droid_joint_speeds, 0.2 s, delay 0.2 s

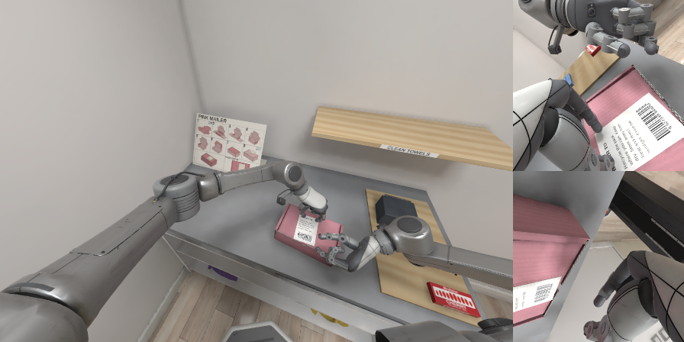R joints -11 83 -35 120 -41 41 -49, 356 -247 143, 56 82 -13, -68 35 -65, 12, tips 15 31 134, 16 70 135, 7 47 80, -11 43 71. L joints 70 4 -75 61 -79 54 115, 478 -266 99, 8 -8 -99, 50 86 -3, 20, tips 14 -25 134, 17 -76 136, 7 -47 80, -11 -44 71. Torso joints 777. Base. Head -7 42. Camera 138 -15 682, 73 -9 -68, -12 -99 0

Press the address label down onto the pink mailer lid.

[-1.12, 0.29, 0.77, 0.20, 0.38, 0.01, -0.59, 0.65, -0.004, -0.026, 0.000, -0.001, 0.022, 0.000, 0.000, 0.000, 0.000, 0.000, 0.000, 0.000, -0.03, 0.00, -0.01, -0.01, 0.00, -0.01, -0.03, 0.80, 0.000, 0.000, 0.000, 0.000, 0.000, 0.000, 0.000, 0.000, 0.000, 0.000, 0.000, 0.000, 0.000, 0.000, 0.000, 0.00, 0.00, 0.00]
